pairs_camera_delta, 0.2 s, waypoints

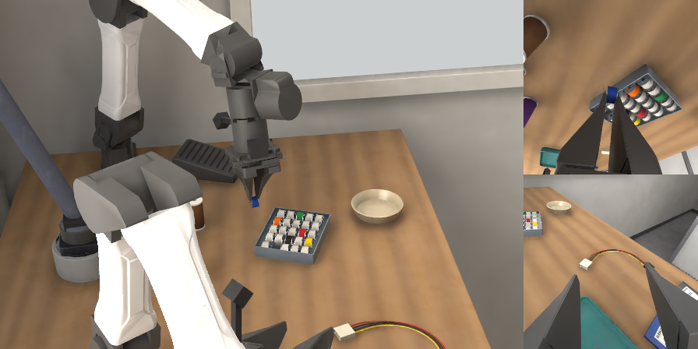R 51 195 1085, 68 -20 71, 72 -3 -70, 75. L -15 32 1476, 13 95 29, 96 -20 22, 11. Camera 859, -5 -85 -52

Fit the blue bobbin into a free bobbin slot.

R: position x=+0 y=+0 z=+0 | L: position x=+32 y=+32 z=-57 rotation rx=+1.5 ry=+18.6 rz=+11.5 grip=-3
